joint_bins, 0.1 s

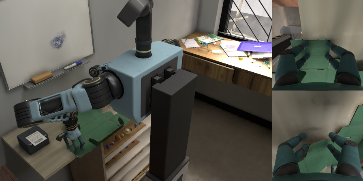R joints 60 15 -82 42 -95 74 24, 521 -130 893, -20 17 -96, -98 -2 20, 56, tips 19 -36 131, 19 36 131, -19 36 131, -19 -36 131. L joints 69 45 -117 104 -120 55 72, 364 189 868, 0 0 -100, 100 0 0, 45, tips 19 30 131, 19 -31 131, -19 -30 131, -19 30 131. Torso joints 873. Base. Camera -526 713 1865, 55 -63 -55, -76 -65 0

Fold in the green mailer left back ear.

129 133 128 138 128 130 134 129 128 128 128 128 128 128 128 128 128 128 128 128 128 128 128 128 128 128 128 102 128 128 128 128 128 128 128 128 128 128 128 128 128 128 128 128
